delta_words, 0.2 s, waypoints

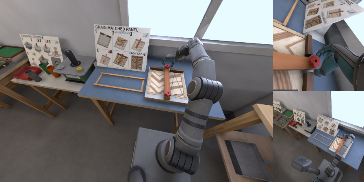R 236 443 570, 0 100 0, -70 0 72, 42, tips 0 15 102, 20 69 105, 5 69 105. Base. Camera 1371, 0 80 59, 100 0 0

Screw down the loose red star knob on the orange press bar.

R near 5 tipaway 0 open 20t507484500i500500500m500499500 B500500500
